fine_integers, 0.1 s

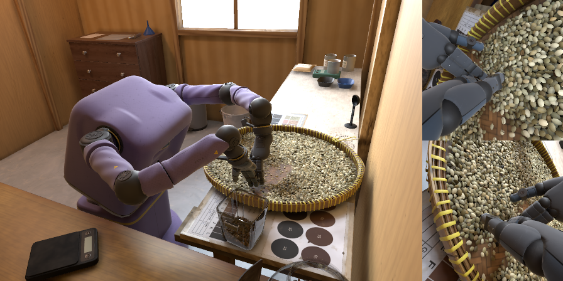R 688 -195 41, 23 -35 -91, 13 94 -33, 23, tips 62 75 74, 26 113 100, 7 113 100. L 714 -40 43, 29 31 -90, 1 94 33, 23, tips 63 -75 73, 26 -114 100, 7 -114 100. Camera 932 -944 649, -37 80 -48, 92 40 -5
68779,-19527,4130,1323,28370,-5054,2302,6220,7471,7393,2632,11334,9989,718,11334,9989,71365,-3998,4285,916,28115,4712,2313,6258,-7477,7329,2632,-11351,9963,718,-11351,9963

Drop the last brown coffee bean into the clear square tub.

68758,-19550,3865,1316,28388,-5068,2328,6220,7470,7405,2632,11315,9993,718,11342,9993,71380,-3979,4078,903,28113,4704,2342,6283,-7463,7327,2632,-11346,9954,718,-11365,9957
